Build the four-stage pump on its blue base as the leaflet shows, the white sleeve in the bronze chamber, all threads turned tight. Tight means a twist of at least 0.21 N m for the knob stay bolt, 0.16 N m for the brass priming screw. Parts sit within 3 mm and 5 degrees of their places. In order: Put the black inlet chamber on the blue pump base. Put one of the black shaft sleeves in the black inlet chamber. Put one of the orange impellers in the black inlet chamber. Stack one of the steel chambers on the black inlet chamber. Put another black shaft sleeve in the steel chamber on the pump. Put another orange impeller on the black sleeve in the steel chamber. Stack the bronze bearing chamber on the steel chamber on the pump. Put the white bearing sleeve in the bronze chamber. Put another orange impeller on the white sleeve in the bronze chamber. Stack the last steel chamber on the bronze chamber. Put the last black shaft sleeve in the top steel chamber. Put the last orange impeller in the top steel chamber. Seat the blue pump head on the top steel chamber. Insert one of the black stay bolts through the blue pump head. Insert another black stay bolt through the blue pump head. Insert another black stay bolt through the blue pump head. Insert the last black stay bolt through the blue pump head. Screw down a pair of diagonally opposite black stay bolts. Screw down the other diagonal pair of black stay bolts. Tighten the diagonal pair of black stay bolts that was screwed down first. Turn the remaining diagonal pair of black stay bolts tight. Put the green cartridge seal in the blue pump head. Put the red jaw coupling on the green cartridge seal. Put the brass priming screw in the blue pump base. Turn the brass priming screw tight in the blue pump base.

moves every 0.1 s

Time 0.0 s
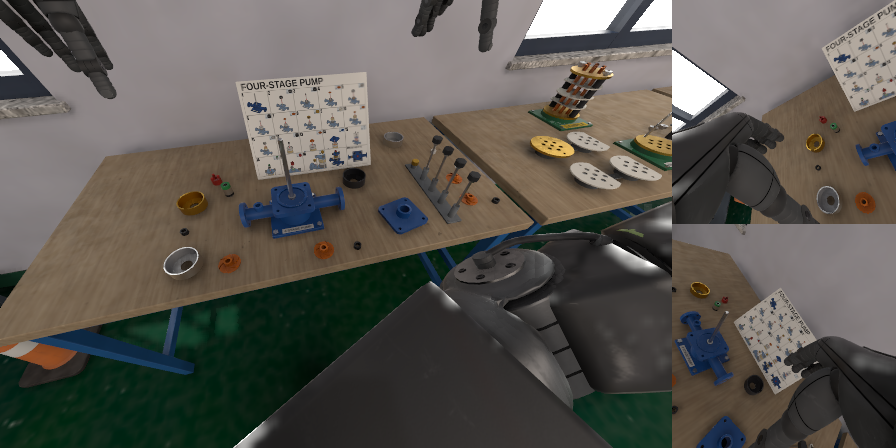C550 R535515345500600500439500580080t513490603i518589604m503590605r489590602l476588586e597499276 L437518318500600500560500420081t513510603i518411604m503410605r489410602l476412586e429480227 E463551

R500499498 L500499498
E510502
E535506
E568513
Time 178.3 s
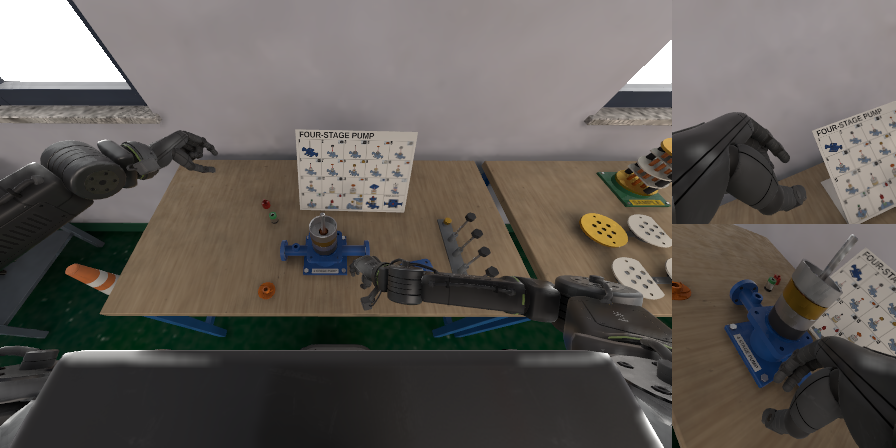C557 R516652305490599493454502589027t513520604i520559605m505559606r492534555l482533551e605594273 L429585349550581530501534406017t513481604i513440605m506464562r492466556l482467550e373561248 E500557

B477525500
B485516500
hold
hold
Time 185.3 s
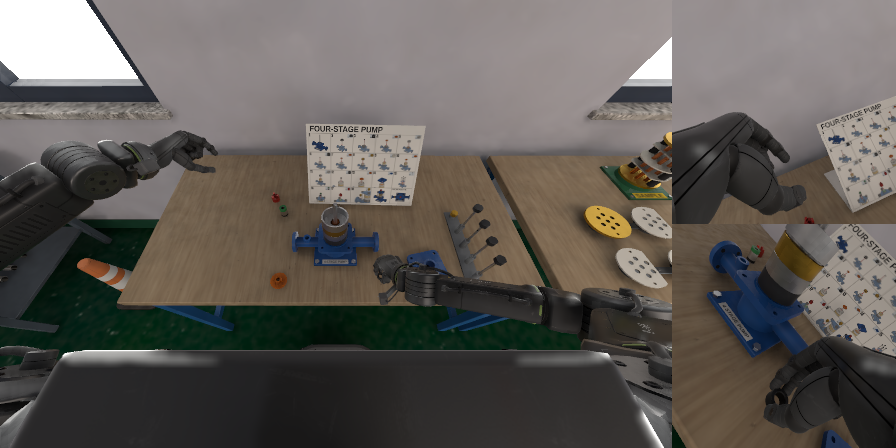C557 R531659312495600498467500594014t513524605i520549606m505553605r491534552l482534547e610590268 L428585349550581530501534406017t513481604i513440605m506464562r492466556l482467550e372561247 E500557

R477446528500490500500e495482532
R477446528500490500500
R477446528500490500500
R478445528500490500500
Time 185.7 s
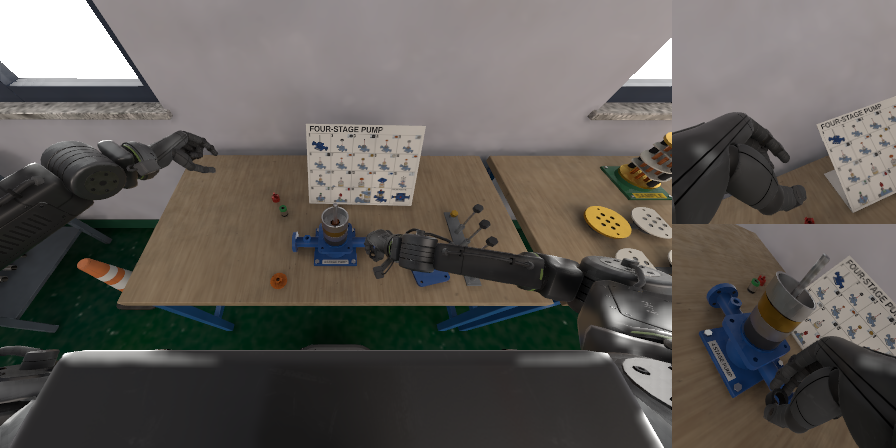C557 R524641321496600498456500590014t513524605i520549606m505553605r491534552l482534547e607585278 L428585349550581530501534406017t513481604i513440605m506464562r492466556l482467550e372561247 E500557

R478445528500489501500
R478445528500489501500
R477447529500489501500
R475450531500489500500
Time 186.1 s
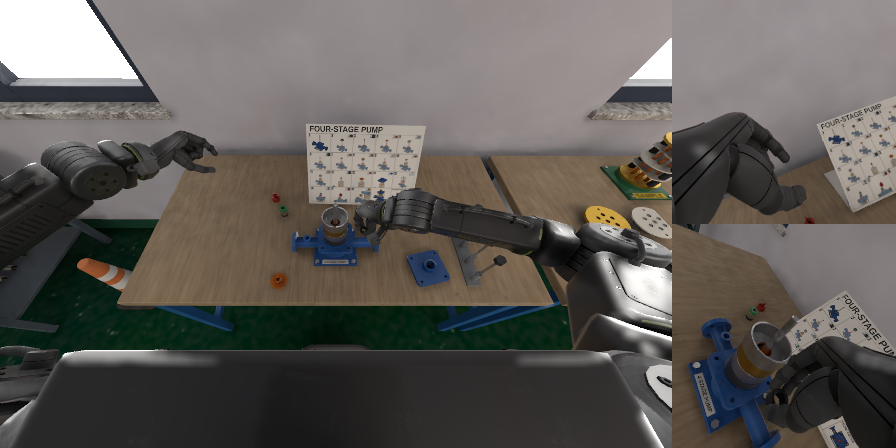C557 R516623331496600497445500584014t513524605i520549606m505553605r491534552l482534547e603578289 L428585349550581530501534406017t513481604i513440605m506464562r492466556l482467550e372561247 E500557

R472458534500488500500e474478535
R470469538500487500500
R471482536500487501500
R475492531501489501500t501504499i500498499m500499499
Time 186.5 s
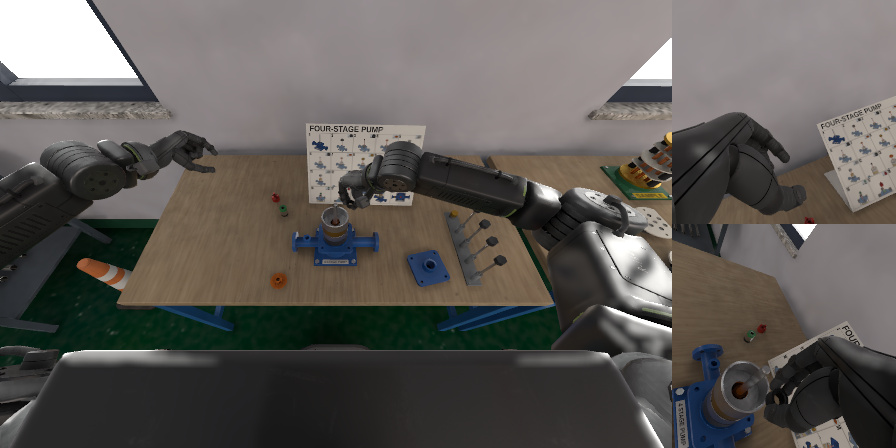C557 R506612343496600496434501575014t513524605i520549606m505553605r491534552l482534547e594571300 L428585349550581530501534406017t513481604i513440605m506464562r492466556l482467550e372561247 E500557

R483498521501492501500
R492500511
R498501504
hold
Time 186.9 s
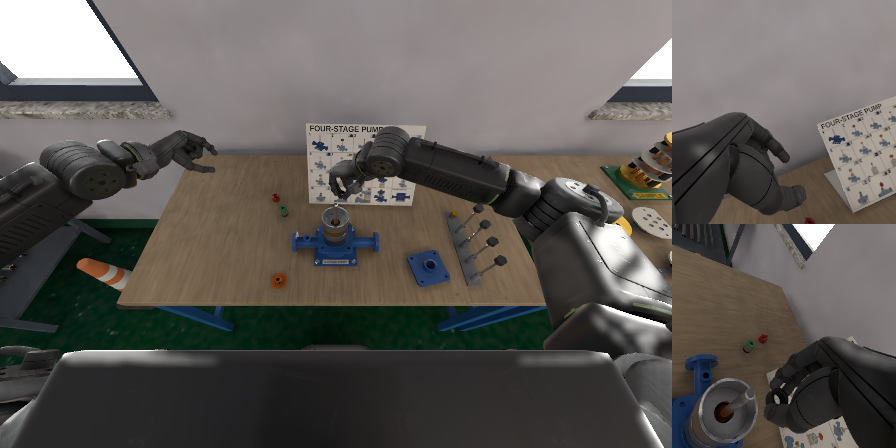C557 R501611349496600496429500570014t513524605i520549605m505553604r491534552l482534547e589571303 L428585349550581530501534406017t513481604i513440605m506464562r492466556l482467550e372561247 E500557

hold
hold
R496501493t500505498i499497499m500498499
R491503487500500500500t501510497i499495498m500496498r500501499l501500499
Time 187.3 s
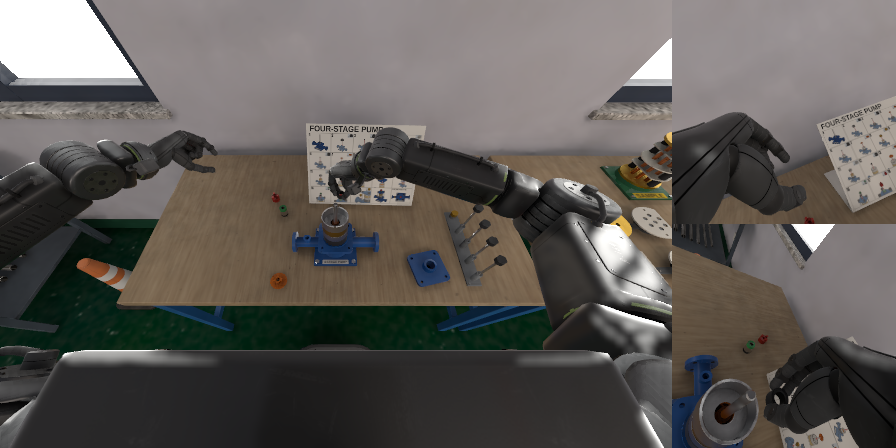C557 R501612348496600496429500570014t513525604i520549605m505553604r491534552l482534547e589571303 L428585349550581530501534406017t513481604i513440605m506464562r492466556l482467550e372561247 E500557

R489505485t501512496i499494498m500495498r500501498l501501498
R491506487t501511497
R495507492r500501498l500500498
R499508496r500501498l500500498
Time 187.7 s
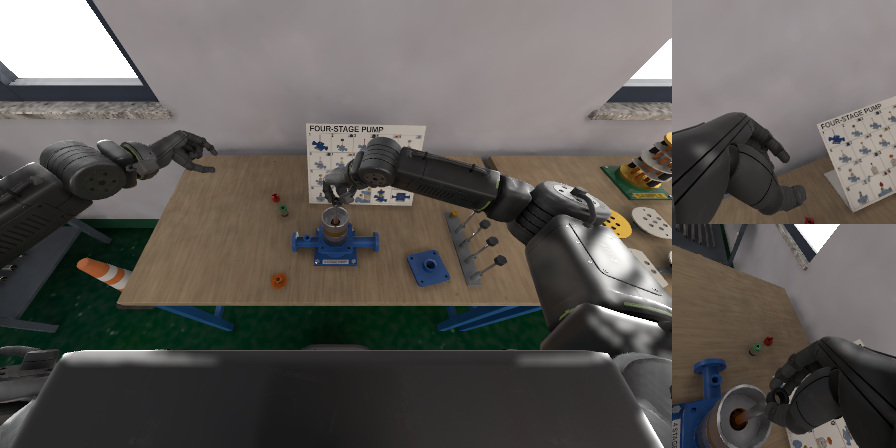C557 R498614344496600496429500570012t513525604i521549605m505553604r491535549l482534544e587573303 L428585349550581530501534406017t513481604i513440605m506464562r492466556l482467550e372561247 E500557

R501508498i498494498
R501507499
R501504499r500501498l500501499
hold
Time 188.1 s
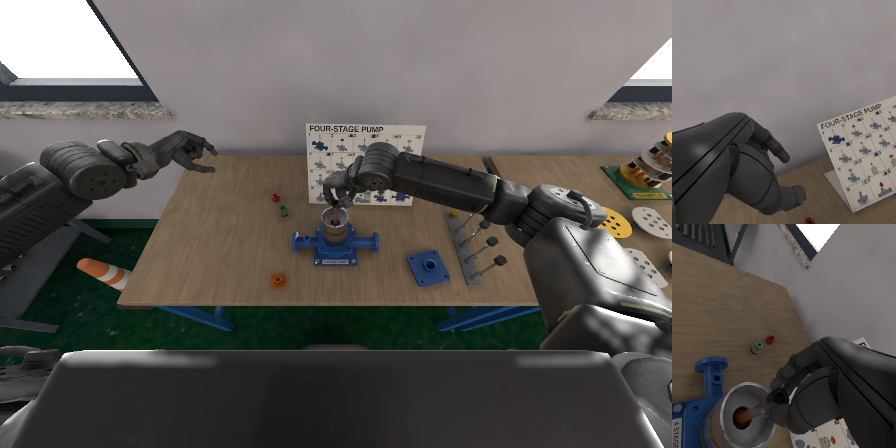C557 R498616344496600496429500570013t513525604i520549605m505552604r491536547l482535543e587574303 L428585349550581530501534406017t513481604i513440605m506464562r492466556l482467550e372561247 E500557

hold
hold
R501506499499500501500
R502513499498500502500
R502519500494500505500
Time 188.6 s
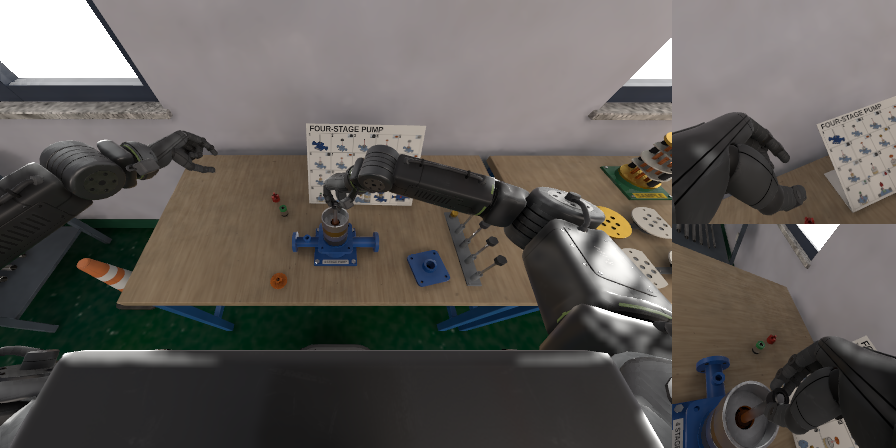C557 R498619344495600495429500570013t513525604i520549605m505552604r491536547l482535542e587575302 L428585349550581530501534406017t513481604i513440605m506464562r492466556l482467550e372561247 E500557

R503522500491500509500
R503524501489500512500
R503526501488500513500
R503527500491500510500e500512494
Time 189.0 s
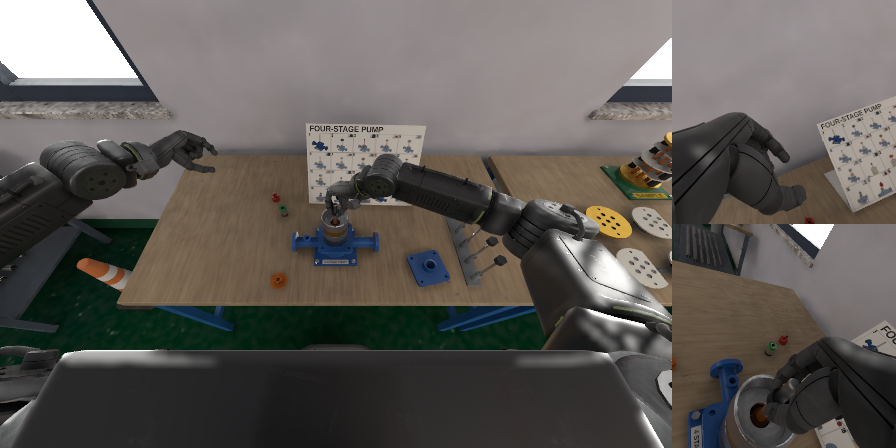C557 R498627345483597482428500570012t513525604i520549605m505552604r491536547l482535542e587580300 L428585349550581530501534406017t513481604i513440605m506464562r492466556l482467550e372561247 E500557

R502528500494500507500
R502524499
R501519499
R501514499
